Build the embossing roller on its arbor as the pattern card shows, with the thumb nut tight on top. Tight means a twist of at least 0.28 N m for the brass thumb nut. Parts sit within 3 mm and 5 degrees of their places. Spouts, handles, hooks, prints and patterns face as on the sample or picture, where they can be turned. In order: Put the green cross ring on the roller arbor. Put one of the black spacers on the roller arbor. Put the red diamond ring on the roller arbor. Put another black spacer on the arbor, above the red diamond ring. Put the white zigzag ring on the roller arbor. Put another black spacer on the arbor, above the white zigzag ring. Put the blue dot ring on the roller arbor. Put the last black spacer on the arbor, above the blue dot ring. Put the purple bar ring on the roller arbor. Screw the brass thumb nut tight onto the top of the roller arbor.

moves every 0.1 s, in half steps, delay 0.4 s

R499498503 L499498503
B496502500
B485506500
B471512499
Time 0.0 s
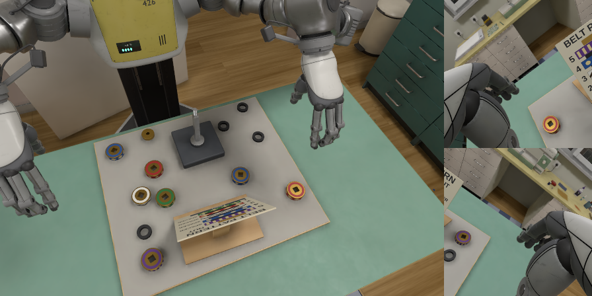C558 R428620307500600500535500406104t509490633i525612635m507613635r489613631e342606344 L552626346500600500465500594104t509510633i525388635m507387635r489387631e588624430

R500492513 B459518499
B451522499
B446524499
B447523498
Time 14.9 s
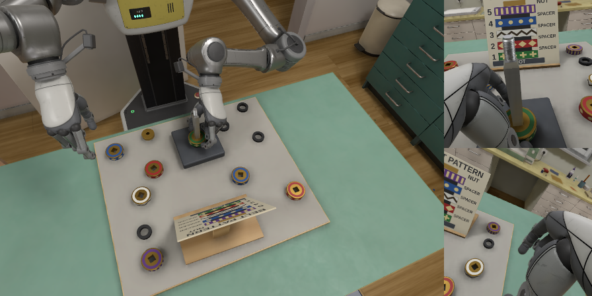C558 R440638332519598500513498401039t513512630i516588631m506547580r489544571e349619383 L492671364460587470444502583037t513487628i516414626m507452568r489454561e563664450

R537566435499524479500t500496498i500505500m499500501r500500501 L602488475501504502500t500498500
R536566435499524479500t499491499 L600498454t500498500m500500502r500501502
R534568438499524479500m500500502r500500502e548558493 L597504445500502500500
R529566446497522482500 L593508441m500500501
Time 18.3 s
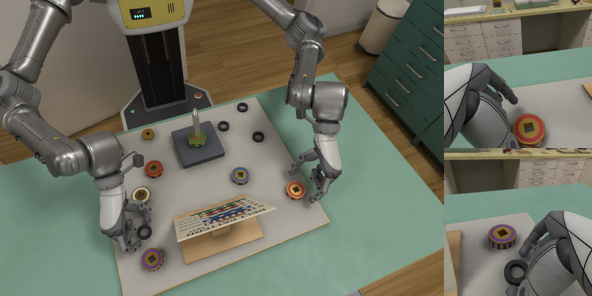C558 R461682300548587487474500403029t514518622i517580624m507547580r489543571e370647380 L562674330457587475450500586049t511493634i516404635m507453580r489457571e575648453

Rt500504500i500495500
R499500503t501504500i500495500
Rt500501500i500499499
R499498503t500503500i501497499m500500499r500500499
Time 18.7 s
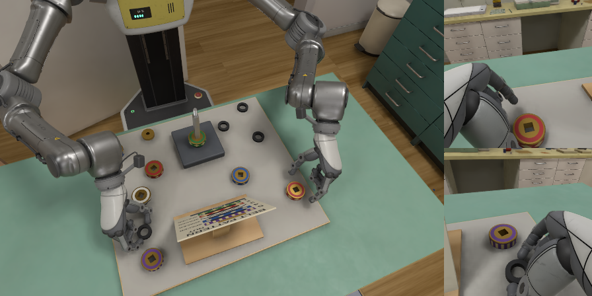C558 R462682300548587487474500403022t515522622i518573624m507547580r489543571e371648380 L562674330457587475449500586049t511493634i516404635m507453580r489457571e575648453

R499484503t500506499i501494497m500500496r500500497
R501464508t500507499i501492497
R509448531499498498500t500504499i500495498m500500497r500500497e500488496
R518440555500496500500t500503500i500497500m500500497r500500497e497486497
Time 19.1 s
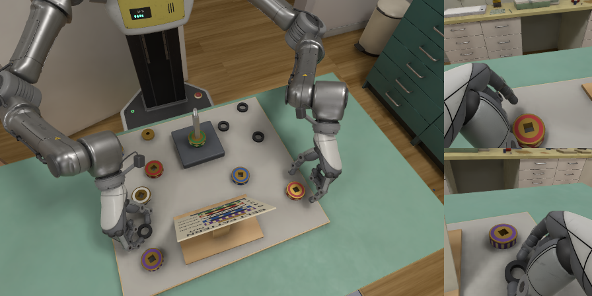C558 R462682300548587487474500403020t515523622i518571624m507547580r489543571e370648380 L562674330457587475449500586049t511493634i516404635m507453580r489457571e575648453

R524440574500494500500t500504500m500500497r500500497e497484497
R529440583500492500500t500505500i501496499m500500497r500501497e499482496
R531444589500492500500t500506499i501494498m500500497r500501497e500482496
R529444589501492502500t500506499m500500497r500501497e511484494
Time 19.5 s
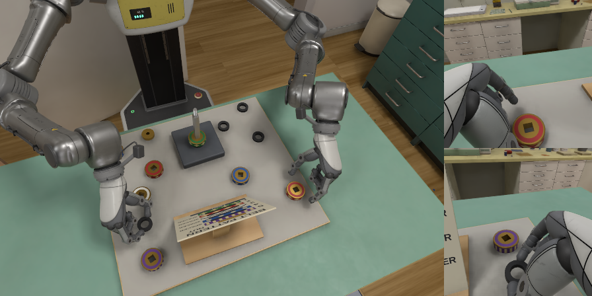C558 R463675304549586487475500403019t515523622i518570623m507547576r489543568e370646379 L562674330457587475450500586049t511493634i516404635m507453580r489457571e575648453

R529446589501492502500t500507498i501493497m500500497e514480493
R531444589502492499500t500508498i501492497m500501498r500501498
R531444589502492499500t500508498m500501498
R529444589500492500500t500508498r500501498
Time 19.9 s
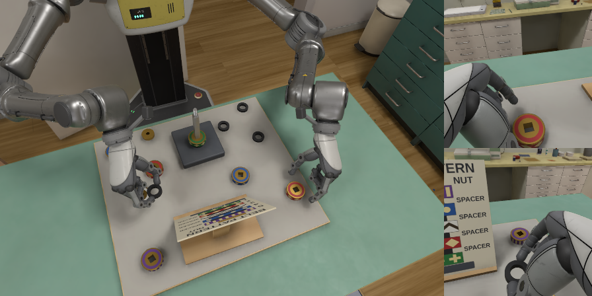C558 R469663321549586489480499402019t515523622i518570624m507547572r489544564e368642379 L562674330457587475450500586049t511493634i516404635m507453580r489457571e575648453

R530446591501492502500t500508499m500501499r500501499
R531444589503494501500t500508499r500501499
R530446585503494501500t500508499e543476488
R526452576500494500500t500508498e544478492
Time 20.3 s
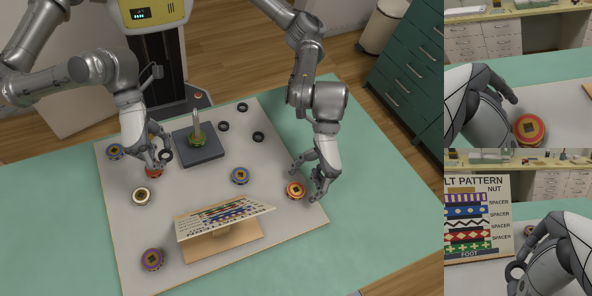C558 R475652339550586491485499401019t515524622i518570623m507548569r489545561e371637377 L562674330457587475450500586049t511493634i516404635m507453580r489457571e575648453

R520464559500494500500t500508498e537484495
R513474540t500508498
R506488521t500506499i501494498
Rt500503500i501496499m500499501r500500501
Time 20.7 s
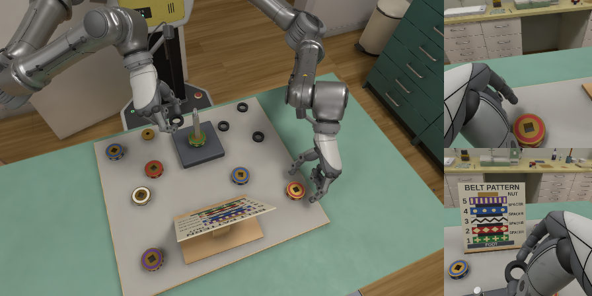C558 R482641357550586494489499401019t515524622i518570623m507549568r489546560e378630375 L562674330457587475450500586049t511493634i516404635m507453580r489457571e575648453

R498498501502498499500t500503500m500499502r500499502
Rt500504499m500499503r500499503
Rt499504499
hold
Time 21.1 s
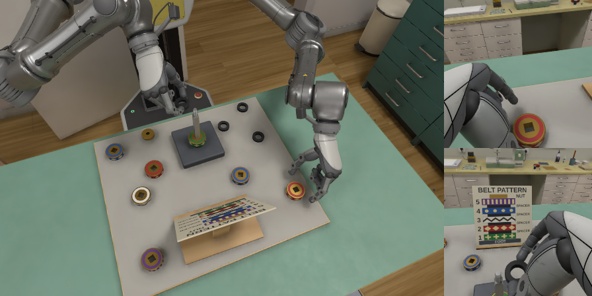C558 R484637364550586495491499400020t515524622i518570624m507549568r489546560e384627374 L562674330457587475450500586049t511493634i516404635m507453580r489457571e575648453

hold
R497500503
hold
hold
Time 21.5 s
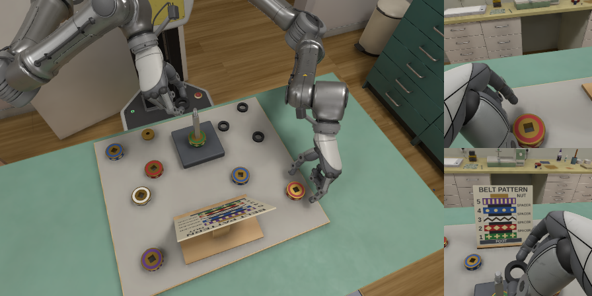C558 R484637364550586496492500400020t515523622i518570624m507548571r489545563e383627374 L562674330457587475450500586049t511493634i516404635m507453580r489457571e575648453

hold
R515500499
R531502497499500503500
R535506497
R532510499
R517516500
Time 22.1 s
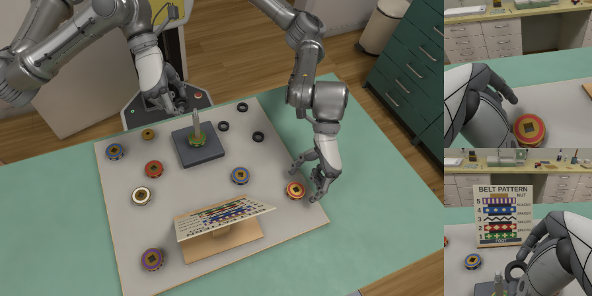C558 R484637364550586496492500400020t515523622i518570624m507548571r489545563e383627374 L562674330457587475449500586049t511493634i516404635m507453580r489457571e575648453

R503520501
R496524501
R496524501
R499526503
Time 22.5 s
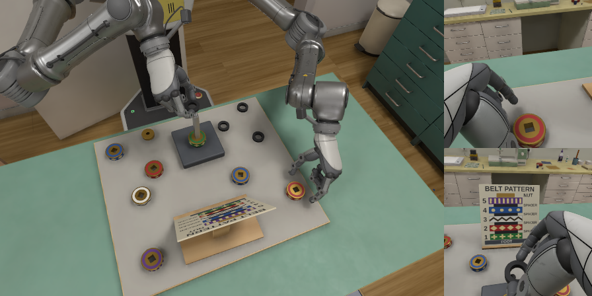C558 R492639364549587495492499400020t515523622i518570624m507548571r489545563e390627374 L562674330457587475449500586049t511493634i516404635m507453580r489457571e575648453

R499528503
R498538501
R496548501e494540507
R496558501
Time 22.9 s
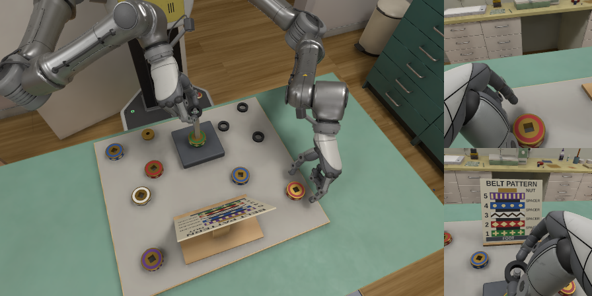C558 R492645363549587495492499400020t515523622i518570624m507548571r489545563e389631374 L562674330457587475450500586049t511493634i516404635m507453580r489457571e575648453

R498564501
R498564501
R498560501t500505499i500497499m500500501r500500501
R499544503
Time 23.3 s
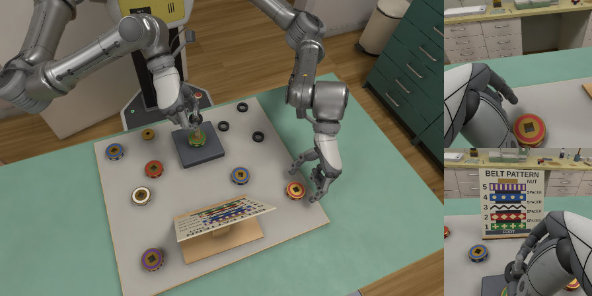C558 R492652363549587495492499400020t515523622i518570624m507548571r489545563e388635375 L562674330457587475449500586049t511493634i516404635m507453580r489457571e575648453

R498528501
R498512501
hold
hold
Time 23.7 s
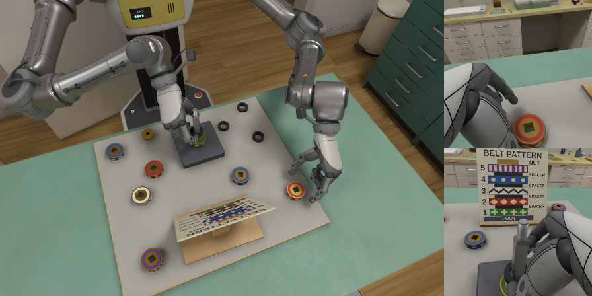C558 R492666363549587495492499400020t515523622i518570624m507548571r489545563e386643376 L562674330457587475449500586049t511493634i516404635m507453580r489457571e575648453

Rt500504499 L490514497t501498498i500503498
R498498501500498500500t500501500i500499500 L485528493t501495495i500506495
Rt500499500i500501500 L483530494t501495495i500506495
L485522495498500501500t501495495i500505495
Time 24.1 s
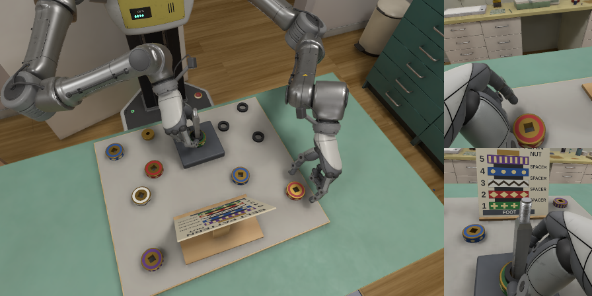C558 R492670363549587495492499400020t515523622i518570624m507548572r489545564e385645377 L562674330457587475449500586049t511493634i516404635m507453580r489457571e575648453

Rt500499500i500501500 L489516498t501495495i500505495
R496494501i500501500 L493510498t501495495i500504495
R490480502t500497500i500503500 L496506500t501496496i500504496
R478464500500498500500t499494504i499508500m500500502r500499502e487488499 L496504500i500504498
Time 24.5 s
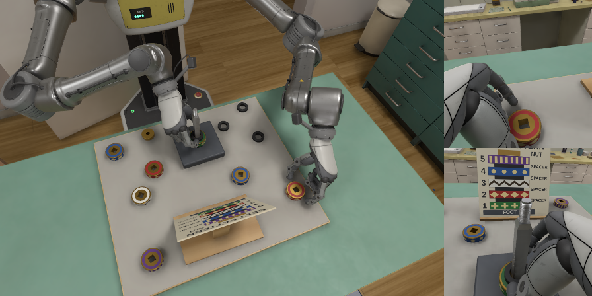C558 R492670363549587496492499400022t515522622i518571624m507548572r489545564e385645377 L559680329457587475450500586039t513488629i516411630m507453580r489457571e573651452

R451458489500496500500t498492507i498513502m500499505r500499504 L498500501500500500500t500498499i500505499
R424462475500494500500t497487510i499514506m500500506r500499505 Lt501497500
R413478451500492500500t498490508i500511508m500500505r500499504 Lt500498501i500501499
R418496430502490499500t498490504i500510508m500500503r500499503 L496498501t500497502i501503499m500500499
